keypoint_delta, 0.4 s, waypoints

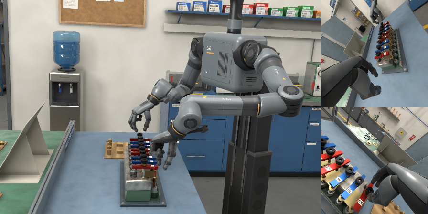R -68 519 1736, 0 100 1, -96 0 -28, 26, tips 16 25 124, 25 68 124, 6 68 125, -13 40 65. L 30 503 1264, -13 98 -11, 66 0 -75, 13, tips 16 -26 123, 25 -67 125, 6 -43 74, -13 -40 67. Base. Camera 719, 1 23 97, 100 -5 0

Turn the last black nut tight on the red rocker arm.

R464471546492500508502500507t501501500i500500500m500500500r500500502 L500500500503500496497500503t500500500i500500500m500500500r500500500
